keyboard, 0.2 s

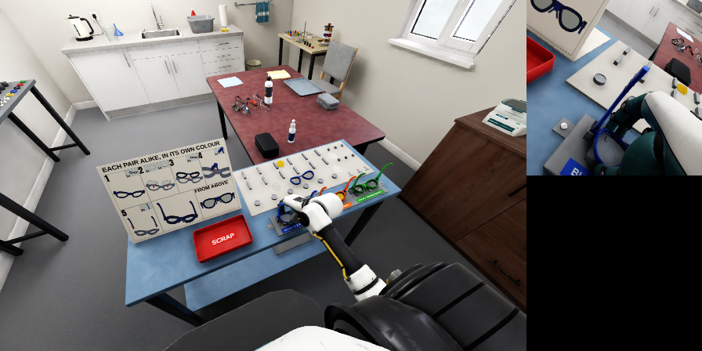R 87 683 413, -19 98 -3, -51 -7 86, 39, tips 15 17 124, 24 72 125, 6 71 125, -10 40 64, -21 40 57. Base. Head -23 47. Camera 714, 0 73 68, 100 0 0

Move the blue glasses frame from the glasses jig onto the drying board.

> x15 thumb 0 -1 0 middle 0 -1 0 ring 0 0 -3 little 0 0 -1
